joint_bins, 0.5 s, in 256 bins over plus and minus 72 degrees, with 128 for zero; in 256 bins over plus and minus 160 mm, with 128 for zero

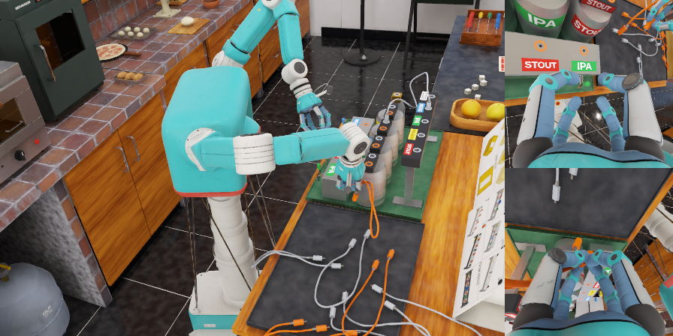R joints 117 77 -116 102 -49 65 84, 448 -291 180, -3 28 -96, -61 76 24, 2, tips 0 -9 120, 3 0 117, 0 6 117, -18 0 124. L joints 139 41 -116 127 -115 19 79, 372 -33 214, 36 -56 -75, 37 -65 66, 36, tips 0 25 123, 25 0 123, 0 -24 123, -25 0 123. Torso joints 452. Base. Camera 364 -1470 1138, -13 80 -59, 99 8 -11

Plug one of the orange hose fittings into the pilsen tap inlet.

129 129 128 130 126 127 129 0 128 128 128 128 128 128 128 128 128 128 128 128 144 120 108 124 121 101 88 72 128 128 128 128 128 128 128 128 128 128 128 128 128 128 128 128
